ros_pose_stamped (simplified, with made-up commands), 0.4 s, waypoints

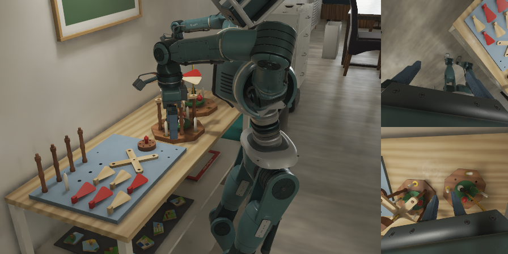R 233 -744 1039, 13 -6 -99, -36 -93 1, 31. L 328 256 1158, 0 0 -100, 0 -100 0, 110. Base. Camera 391 1240 1613, -11 -90 -42, -99 13 -3
right_pose: {position: {x: 0.2326, y: -0.7443, z: 1.0387}, orientation: {x: 0.980, y: -0.184, z: 0.068, w: 0.017}}
right_gripper: {position: 0.0309}
left_pose: {position: {x: 0.3281, y: 0.2562, z: 1.1582}, orientation: {x: -1.000, y: 0.000, z: 0.000, w: 0.000}}
left_gripper: {position: 0.1100}
base: {forward: 0.0000, left: 0.0000, turn_left: 0.000}

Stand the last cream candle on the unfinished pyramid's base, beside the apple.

right_pose: {position: {x: 0.2945, y: -0.6795, z: 1.0861}, orientation: {x: 0.981, y: -0.179, z: 0.067, w: 0.014}}
left_pose: {position: {x: 0.3286, y: 0.2561, z: 1.1581}, orientation: {x: -1.000, y: 0.000, z: 0.000, w: 0.000}}
base: {forward: 0.0001, left: 0.0002, turn_left: 0.000}
